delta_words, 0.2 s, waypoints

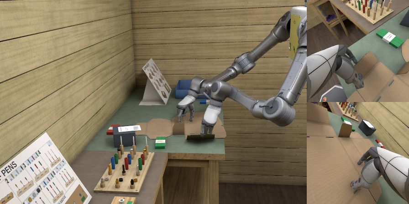R 155 701 2023, -1 100 0, -86 -1 -50, 41, tips 12 11 134, 16 90 136, 7 47 78, -11 44 70. L 224 659 1733, -13 88 46, 36 -39 85, 24, tips 15 -23 122, 17 -80 123, 6 -47 80, -11 -43 71. Base. Camera 720, -1 27 96, 100 5 0

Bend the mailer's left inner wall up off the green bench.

R right 2 down 9 tipright 1 open 6t499496500i500505500m500500500r500500500 L right 1 up 3 away 21 tipaway 0 close 3t500501500i501507499m500500500r500500500 B500500500
